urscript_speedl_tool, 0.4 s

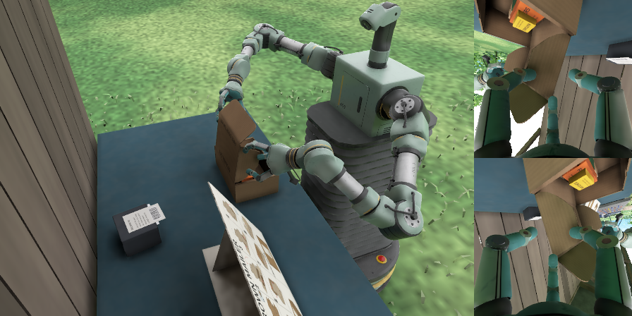R -67 660 1127, -23 43 -87, 66 -59 -46, 59, tips 0 -37 147, 33 20 146, -32 19 147. L 27 660 854, -72 43 54, -23 59 -77, 59, tips 0 37 147, 33 -20 146, -32 -19 147. Base. Camera 853, -2 61 79, 100 3 0

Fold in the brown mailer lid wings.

speedl(in_tool([0.009, -0.007, 0.011, 0.41, 0.29, 0.39]), a=5) # right
rq_move(149) # right
set_thumb([0.000, 0.000, 0.000]) # right
set_index([0.000, 0.000, 0.000]) # right
set_middle([0.000, 0.000, 0.000]) # right
speedl(in_tool([0.009, 0.008, 0.012, -0.41, 0.28, -0.39]), a=5) # left
rq_move(150) # left
set_thumb([0.000, 0.000, 0.000]) # left
set_index([-0.003, 0.002, 0.002]) # left
set_middle([0.000, 0.000, 0.000]) # left
set_base([0.000, 0.000, 0.000])
